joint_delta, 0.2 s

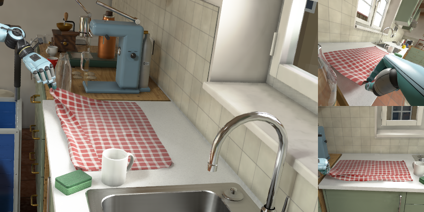R joints -87 -42 29 121 -53 41 99, 367 415 87, 3 40 -92, 88 42 21, 0, tips 17 44 149, 21 62 150, 8 54 74, -12 51 67, -26 50 61. Camera 2249 284 711, -89 30 -34, 28 95 11

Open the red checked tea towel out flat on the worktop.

R487491511507482517536500t501515495i502486495m500499501r500500499l501499500
